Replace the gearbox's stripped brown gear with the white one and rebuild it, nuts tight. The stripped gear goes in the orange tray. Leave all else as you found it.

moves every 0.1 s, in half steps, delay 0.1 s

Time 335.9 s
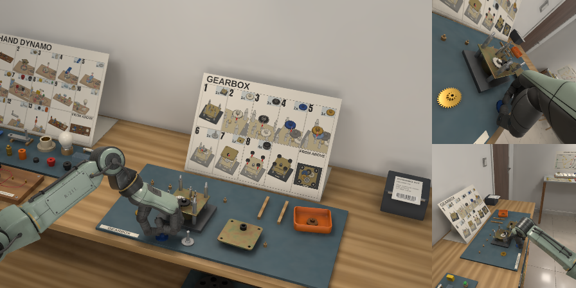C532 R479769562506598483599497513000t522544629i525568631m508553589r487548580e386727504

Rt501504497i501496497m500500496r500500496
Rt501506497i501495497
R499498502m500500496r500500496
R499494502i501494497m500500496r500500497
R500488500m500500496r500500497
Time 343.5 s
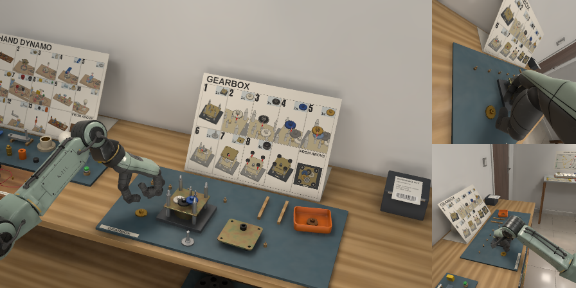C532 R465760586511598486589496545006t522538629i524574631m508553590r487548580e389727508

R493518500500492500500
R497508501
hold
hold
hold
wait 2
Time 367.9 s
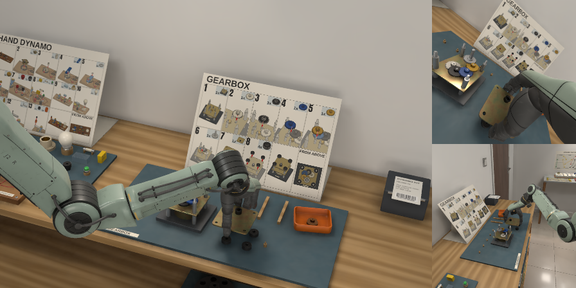C532 R525753566501600500537500593091t520503650i530614652m508613650r487551568e436712515

R434444540
R431450543499500502500
R427462545
R424476546497500501500
R433488542t498514500
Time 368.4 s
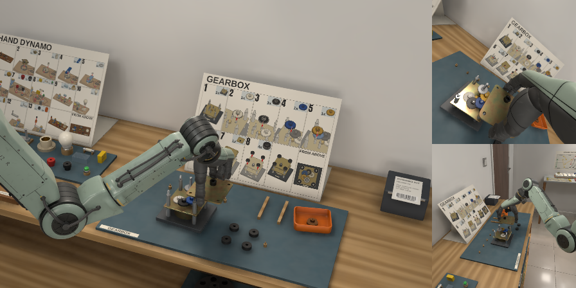C532 R506739578501600499537501593091t520503650i530614652m508613650r487551568e427716518

R448496532
R467502520
R482504510
R492502505
hold
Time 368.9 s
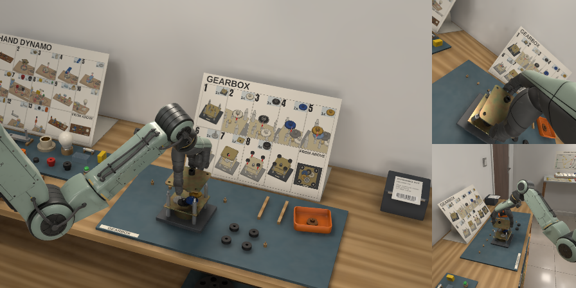C532 R494738586501600498537502593091t519503649i530614652m508613650r487551568e419719520

hold
hold
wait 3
R500500500500502500500
R500504500
R497506501502502501500
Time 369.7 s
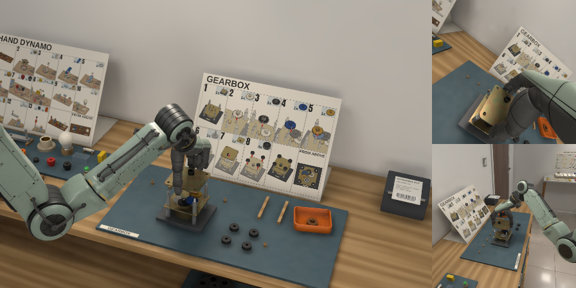C532 R494739586501600498538502592091t519503649i530614652m508613650r487551568e419719520

R497506501
R500508500t500514501m500488500
R500508500
R500508500
R500508500t500515500i500497500
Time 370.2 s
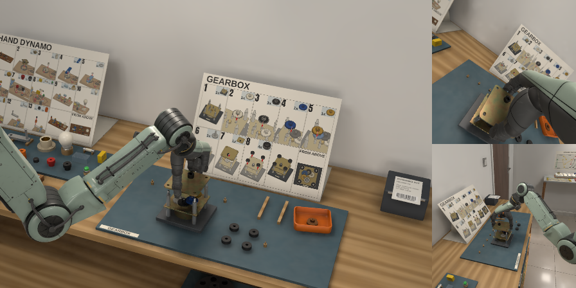C532 R494741586500600499539501592091t519503649i530614652m508613650r487551568e418719519

R500510500
R500510500
R500508500
R500508500
R498508499
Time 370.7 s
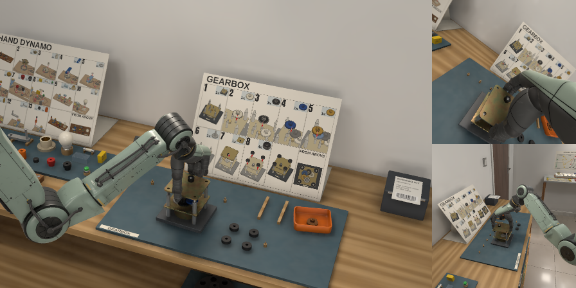C532 R494744586500600499539501592091t519503649i530614651m508613650r487551568e417720519

R498508499
R500508500
R500510500
hold
hold
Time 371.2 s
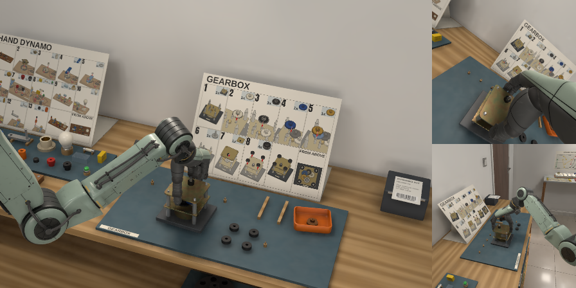C532 R494747586500600499539501592091t519503649i530614651m508613650r487551568e416720518

R500498500t501516500i500495501m500488499
hold
hold
Ri499494500m500492499
hold
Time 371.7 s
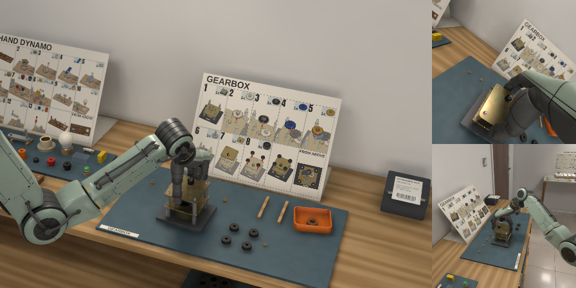C532 R494748586500600499539501592087t520504649i531614651m508608650r487551568e416720518

R500496500
R500490500
R500484500
R500480500
R502478501
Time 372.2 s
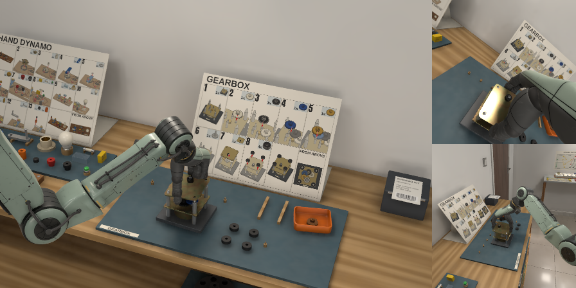C532 R494746586500600499539501592085t520505649i530613651m508605649r487551568e416720519

R502478501t501514500i500495501m500498500
R502478501t500511500i500497501m500501501
R502480501t500508500i500498501m500502501
R502480501t500505500i500498501m500501500
R500482500i499494501
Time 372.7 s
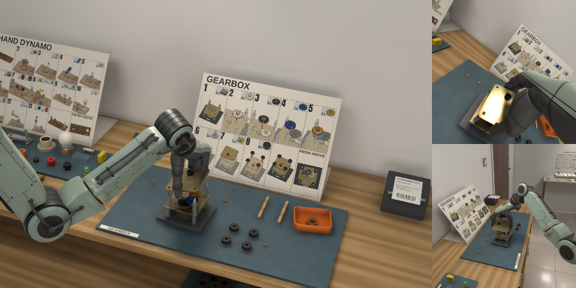C532 R494741586500600499539501592085t519506649i531616651m508606650r487551568e418719519

R498486499t501507500i499491501m500497499
Rt501511500i499490501m500496499
Ri499492501m500497500
Rt501513500m500496500
R500498500t501509500i500495500m500498500
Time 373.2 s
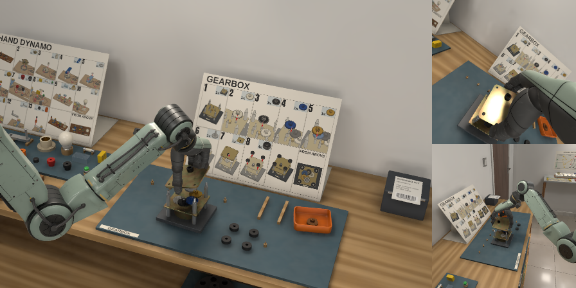C532 R494738586500600499539501592084t519506649i530614651m508604649r487551568e419719520

Rt501507500i500496500m500499500
Rt500504500i500497500m500501500
Rt500503500i500498500r500499502
Rt500503500i500499500m500501500r500499503
Rt500502500r500499504
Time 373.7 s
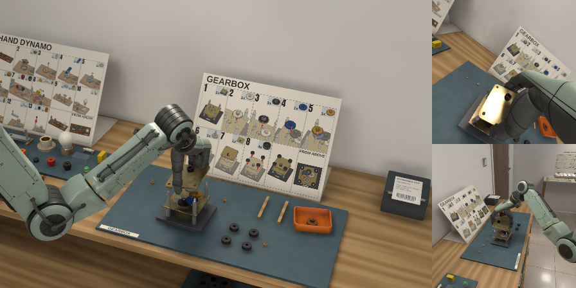C532 R494738586500600499539501592085t520505649i531615650m508605650r487551568e419719520

Rm500501500r500499504
R504498498m500498500r500499504
R511500493t500496500i500495500m500503500r500498508
R524500484502500504500m500504500r500499506
R521498484r500500504
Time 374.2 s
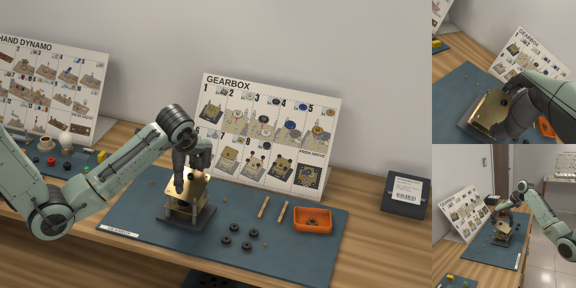C532 R495738586500600499539501592085t520506649i531612650m508607650r487549576e420719520

Rt500499500
hold
hold
Ri500498500m500499500
hold
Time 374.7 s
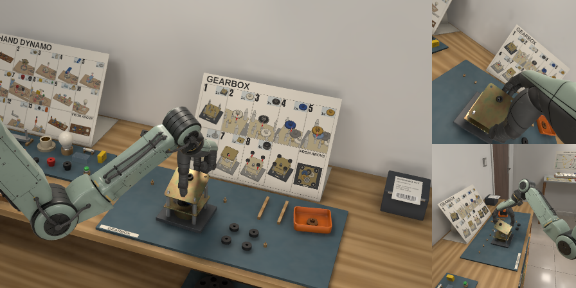C532 R497738584498600500539501592088t520503649i531610650m508611650r487549580e422718520

Rm500498500
Ri500498500
Rt500499500m500499500
Rt500496500i500502500m500503500
Rt500492500i499507500m500507500
Rt500490500i499509501m500511500
